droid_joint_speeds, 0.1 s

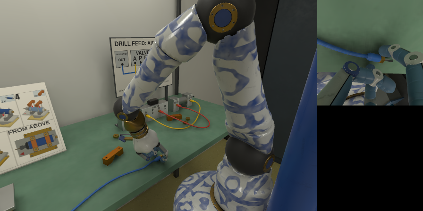R joints -82 18 -51 130 -9 52 127, 330 94 864, 0 -41 -91, 0 -91 41, 35, tips 0 28 102, 21 12 147, -21 12 147. Torso joints 442. Base. Camera -73 411 1277, 72 -59 -36, -64 -77 -1

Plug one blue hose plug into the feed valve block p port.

[0.00, 0.00, 0.00, 0.00, 0.00, 0.00, 0.00, 0.77, 0.000, 0.000, 0.000, -0.037, -0.021, 0.006, 0.037, -0.020, 0.006, 0.000, 0.000, 0.000, 0.00]
